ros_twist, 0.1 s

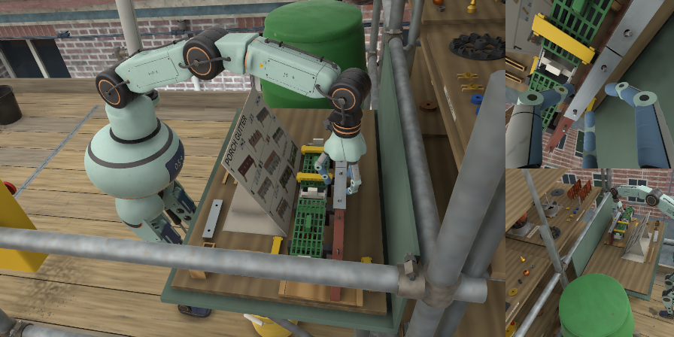R 643 -225 210, -1 -1 -100, 100 -1 -1, 54, tips 0 -35 147, 30 18 147, -30 17 147. Base. Camera 622 -947 879, -21 73 -65, 98 18 -11

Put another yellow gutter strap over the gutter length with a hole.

twist: {linear: {x: 0.025, y: 0.012, z: 0.011}, angular: {x: -0.02, y: -0.10, z: 0.00}}
gripper: {position: 0.049}
thumb: {thumb_x: 0.000, thumb_y: 0.067, thumb_z: 0.001}
index: {index_x: -0.050, index_y: -0.029, index_z: 0.000}
middle: {middle_x: 0.053, middle_y: -0.029, middle_z: 0.002}
cmd_vel: {linear: {x: 0.000, y: 0.000}, angular: {z: 0.00}}
